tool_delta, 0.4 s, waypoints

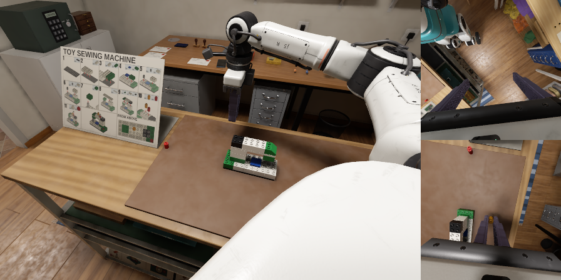R 75 388 532, 0 100 1, 31 -1 95, 14. L -454 97 -147, 0 100 0, -73 0 -68, 128. Base. Head -43 43. Camera 1372, 0 68 73, 100 0 0

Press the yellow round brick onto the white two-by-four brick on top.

R437430464501499500486 L499500500500500500500 B500500500
